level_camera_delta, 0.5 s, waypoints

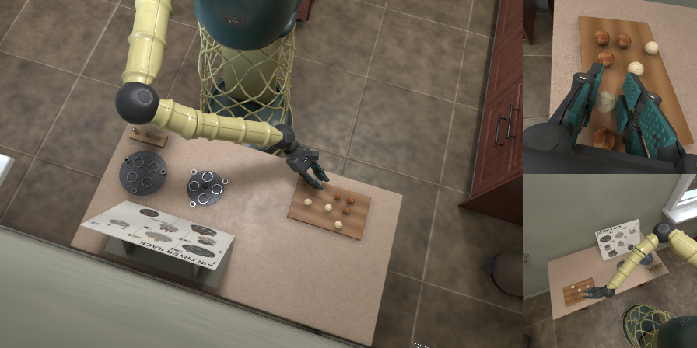R 255 1367 436, 63 62 -47, -61 1 -80, 27. Camera 1442, 3 95 32, 100 -3 0

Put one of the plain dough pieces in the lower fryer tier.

R470478499500500500499
